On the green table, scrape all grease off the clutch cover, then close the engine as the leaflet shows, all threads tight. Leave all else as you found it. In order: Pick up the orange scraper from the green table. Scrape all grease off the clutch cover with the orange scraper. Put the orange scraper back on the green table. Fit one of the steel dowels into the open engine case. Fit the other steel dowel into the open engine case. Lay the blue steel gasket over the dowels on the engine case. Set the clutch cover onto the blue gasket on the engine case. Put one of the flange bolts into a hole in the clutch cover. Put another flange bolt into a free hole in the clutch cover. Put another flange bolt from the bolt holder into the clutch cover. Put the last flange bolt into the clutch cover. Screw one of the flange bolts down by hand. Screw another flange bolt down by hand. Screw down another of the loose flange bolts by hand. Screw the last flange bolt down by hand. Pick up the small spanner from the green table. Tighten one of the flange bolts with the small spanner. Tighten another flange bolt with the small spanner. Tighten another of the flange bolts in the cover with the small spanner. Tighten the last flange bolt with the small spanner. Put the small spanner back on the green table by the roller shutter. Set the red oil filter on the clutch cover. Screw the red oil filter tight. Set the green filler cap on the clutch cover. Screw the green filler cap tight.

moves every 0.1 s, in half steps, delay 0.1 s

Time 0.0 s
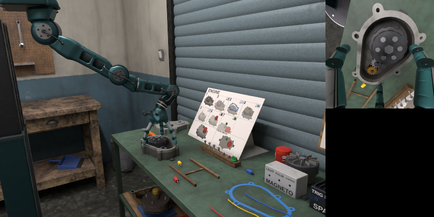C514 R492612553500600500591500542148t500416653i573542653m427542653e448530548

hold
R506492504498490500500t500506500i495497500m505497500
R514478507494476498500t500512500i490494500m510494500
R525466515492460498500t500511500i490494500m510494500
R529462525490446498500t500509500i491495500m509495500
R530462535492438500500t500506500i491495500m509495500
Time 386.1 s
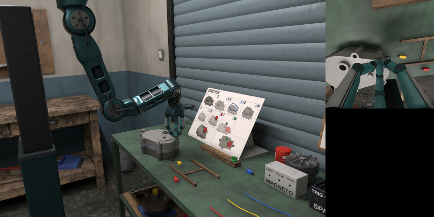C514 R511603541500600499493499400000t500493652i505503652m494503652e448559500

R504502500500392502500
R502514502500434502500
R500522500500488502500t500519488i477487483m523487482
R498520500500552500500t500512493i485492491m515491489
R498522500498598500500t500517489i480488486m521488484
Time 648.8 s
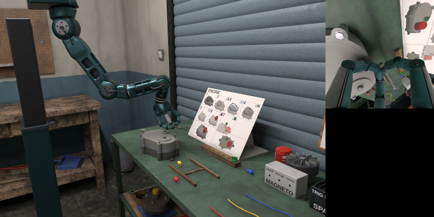C514 R510603563544589488580455461006t500491634i517510635m495503636e433549565

R516500457486464503500
R512500459486466505500
R508500460488466507500t500511490m515490482
R504498460488466509500
R502498460490466508500
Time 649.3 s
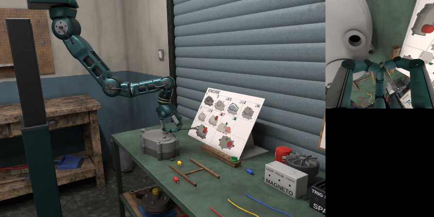C514 R514603552545589493589455495006t500491634i518510636m495503636e439545561

R500498460490464508500
R498498462490464508500
R498498462490466508500
R496498462492466508500i482489490m515490482
R496496462492464508500t500511489i482489490m515490481
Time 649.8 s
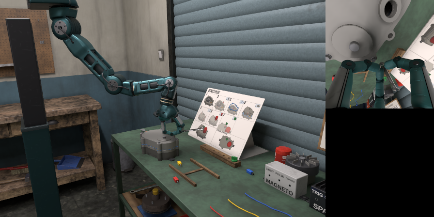C514 R514603540538593500588464531006t500491634i518510636m495503636e443541557

R496498462492464508500i482488490m515490481
R496498464492464506500i482488490m515490481
R496496464492466506500i482488491m515490482
R496494464492464506500i482488490m515489481
R496494464492464506500i482488490m515489481
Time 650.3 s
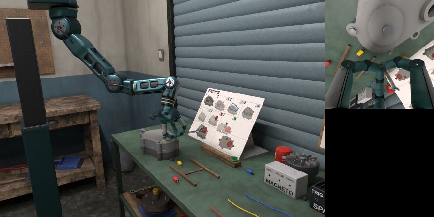C514 R513603531531595505576472558006t500491634i518510636m495503635e444540553

R494496466492464506500i481488489m515489481
R494496466494464506500i482488489m515489481
R496496466494464504500i482488489m515489481
R496496468492464504500i482488489m515489481
R497498470492466504500i482488490m515489481
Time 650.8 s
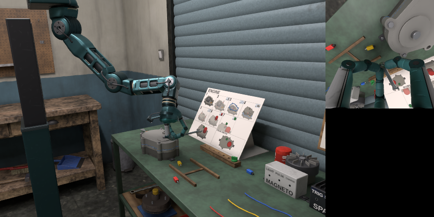C514 R511601522523597509553480582006t500491634i518510636m495503635e444539550

R497498472492466504500i482488490m515489481
R499496472492464504500i482488490m515489481
R499496474490464504500i482488490m515489481
R499498474490464504500i482488490m515489481
R497500476492464504500i482488490m515489481
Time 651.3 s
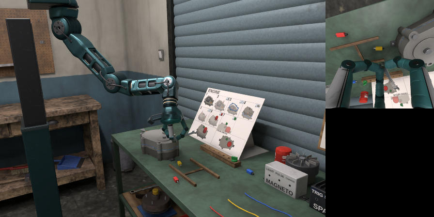C514 R511601514515599508524489597006t500491634i518510637m495503635e444539548

R499500478492464504500i482488490m515489481
R499500480490466504500i482488490m515489481
R499500482488466505500i482488490m515489481
R499502484488464505500i482488490m515489481
R501504486490464504500i482488490m515489481
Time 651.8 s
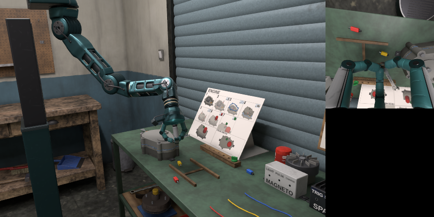C514 R510601507507600502487499599007t500491634i518511637m495503635e441541547

R499506488490468504500t500512489i482488490m515489481
R500516492492478502500i482487490m515489481
R500522496496488502500i482487490m515489481
R500516500i482487490m515489481
Ri482487490m515489481
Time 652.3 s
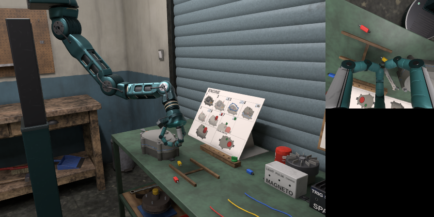C514 R510604505503600497466504594007t500492634i518511637m495503636e440541547

Ri482487490m515489481
R498500500i482487489m515489481
Ri482487489m515489481
Ri482487489m515489481
R500500500500498500500i482487489m515489481
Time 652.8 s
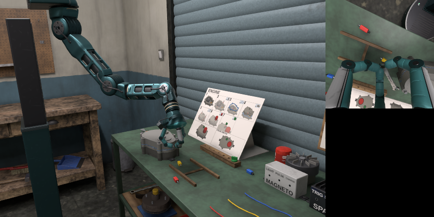C514 R510605505504600497466504594007t500492634i518511637m495503636e440541547

Ri482487489m515489481
R500498500500500500500i482487489m515489481
R498498500502500500500i482487489m515489481
R482500503510500498500i482487489m515488480
R462502506518502495500i482487489m515488480
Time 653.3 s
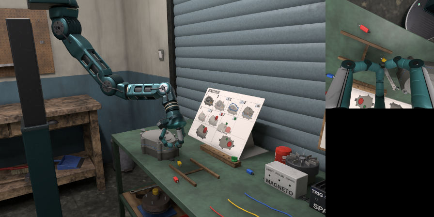C514 R510605505504600497466504594007t500492634i518511637m495503636e440542547

R454500508514514495500i482487489m515488480
R456500510506528498500i482487489m515488480
R459500514502534500500i482487489m515488480
R463500516500534500500i482487489m515488480
R477500511500522502500i482487489m515488480
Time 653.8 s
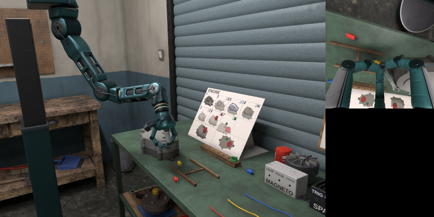C514 R499605507508600505482496598007t500492634i518511637m495503636e431548548

Ri482487489m515488480
Ri482487489m515488480
Ri482487489m515488480
Ri482487489m515488480
Ri482487489m515488480
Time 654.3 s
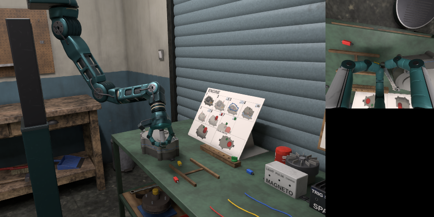C514 R496605509507600504492496600007t500492634i518511637m495503636e429549549

Ri482487489m515488480
Ri482487489m515488480
R500500500500500498500i482487489m515488480
R500502504498500494500t500512488i482487489m515488480
R500504510496500490500i482487489m515488480
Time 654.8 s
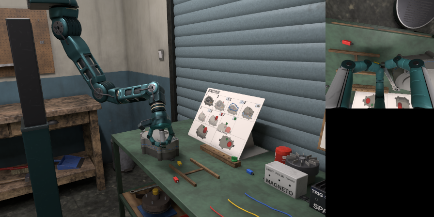C514 R496605509508600504492497600007t500492634i518511637m495503636e429549550

R501504512493500488500i482487489m515488480
R501502512496500492500i482487490m515488481
R502500510i483487490m515488481
R504500510i482487490m515488481
R504500510i482486489m515488480
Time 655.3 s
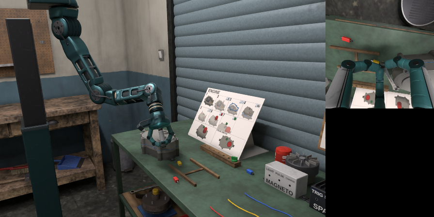C514 R497606512514599501491501600007t500492634i519511638m495503635e425552552

R502500510t500510492i482487489m515489480
R500500510i482487488m515489480
R501500512i482487488m515489480
R503498512i482487489m515489480
R502500508i482487489m515489480
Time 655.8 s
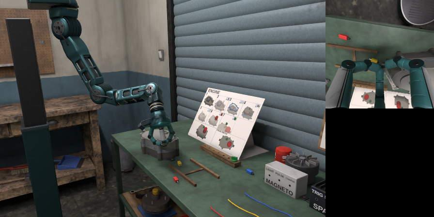C514 R497606514514599501491501600007t500492634i519511638m495503635e425552554

R502500506i482487489m515489480
Ri482487489m515489480
Ri482487489m515489480
Ri482487489m515489481
Ri482487489m515489481
Ri482487489m515489481
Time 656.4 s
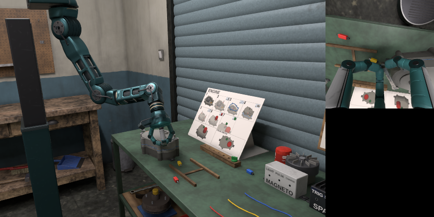C514 R497606515514599500492501600007t500492634i519511638m496503635e425552554

R498502506i482487489m515489481
R492502506i482487489m515489481
R485504513500508500500i482487489m515489481
R477504517500520500500i482487488m515489480
R475504521500528500500i482487488m515489481
R477502523500530500500i481486488m515489481
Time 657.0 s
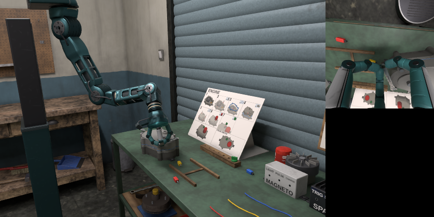C514 R494606516515599499499501600007t500492634i519511638m496503635e423553555

R477502523500528500500i481486488m515489481
R479502523500528500500i481486488m515489481
R487500517500518502500i481486488m515489481
R494500508500506502500i481486488m515489481
Ri481486488m515489481
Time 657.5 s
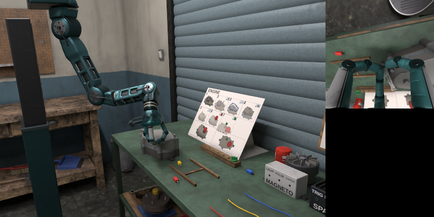C514 R489607522514599496524501597007t500492634i519511638m496503635e421555558

Ri481486488m515489481
R502500500i481486488m515489481
R506496498i481486488m515489481
R510494494502496500500i481486488m515489481
R508494490i481486488m515489481
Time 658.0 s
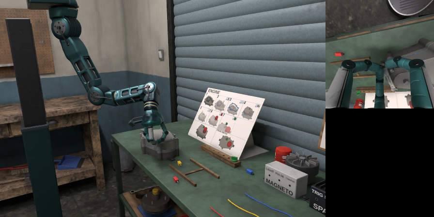C514 R489606521514599496525501597007t500492634i519511638m496503635e422554558

R499498488500496502500i482486487m515489481
R491500484i482486487m515489481
R487498483i482486488m515489481
R487496485i482486488m515489481
R491494486i482486488m515489481
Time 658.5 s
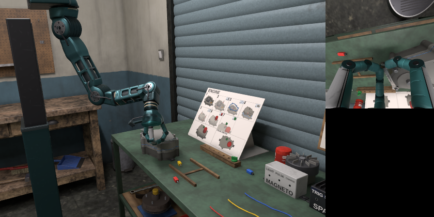C514 R488606518513599497522500598006t500492634i519511637m496503635e422554556

R509494480500484498500i482486489m515489482
R533498470500466498500i482486489m515489482
R544500468500458500500i482486489m515489482
R549500470500456500500i482486488m515489482
R551498473500454498500i482486488m515489482
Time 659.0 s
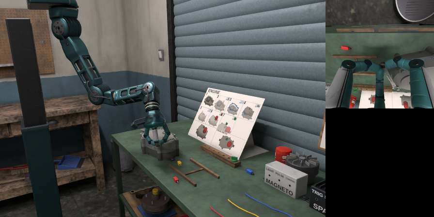C514 R493605512514599500502500600006t500492634i519511638m496503635e424553553

R553498479498454498500i482486488m515489482
R555498485498454498500i482486488m515489482
R556498489500454498500i482486488m515489482
R556498493500454498500i482486488m515489482
R556500497500454500500i482486488m515489482
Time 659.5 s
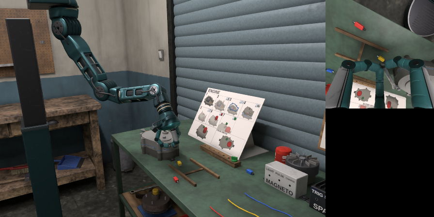C514 R509605506513599506456500590006t500492634i519511638m496503635e435545546

R556500503500456500500i482486488m515489482
R554498507500456498500i482486488m515489482
R536498508500470498500i482486488m515489482
R514498503i482486488m515489482
Ri482486488m515489482
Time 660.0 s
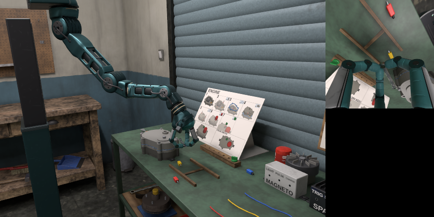C514 R521605507510599509429500570006t500492634i519511638m496503635e444537541

Ri482486488m515489482
Ri482486488m515489482
Ri482486488m515490482
Ri482486488m515490482
Ri482486488m515490482
Ri482486488m515490482
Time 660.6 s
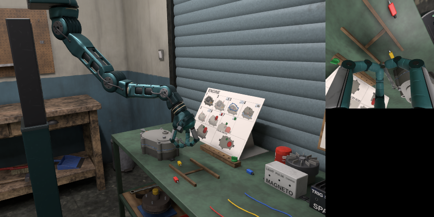C514 R521605507510599509428501570006t500492634i519511638m496503635e444537541

R496502502502500500500i482486488m515490482
R492504502504502502500i482486488m515490482
R490506500504504504500i482486488m515490482
R490504500504504506500i482486488m515490482
R492502504i482486488m515490482
R496500508i482486488m515490483
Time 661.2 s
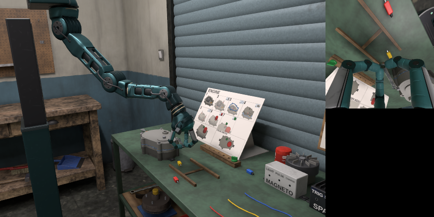C514 R519606508508599512430497571006t500492634i519511638m496503635e443537541

R496500510i482486488m515490483
R494500510i482486487m515490482
R494500510i482486487m515490482
R494500510t500510491i482486488m515490482
R496498510i482486488m515490482
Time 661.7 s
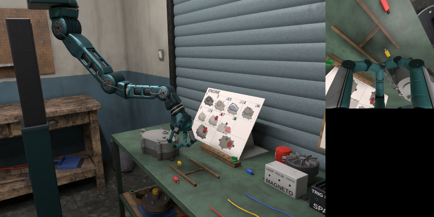C514 R518606510508599512430496571006t500492634i519511637m496503635e442539542

R496500510i482486488m515490482
R496500508i482486488m515490482
Ri482486488m515490482
Rt500509492i482486488m515490482
Ri482486488m515490482
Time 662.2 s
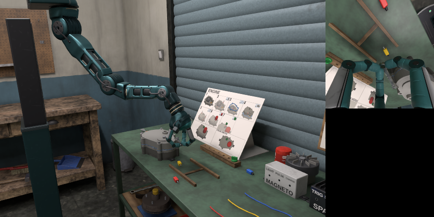C514 R517606512508599512430497571006t500492634i519511637m496503635e440540544

Ri482486488m515490482
Ri482486488m515490482
Ri482486488m515490482
R494500500i482486488m515490482
R488502499i482486488m515490482
R478504497500512500500i482486488m515490482
R468504498500526500500i482486488m515490482
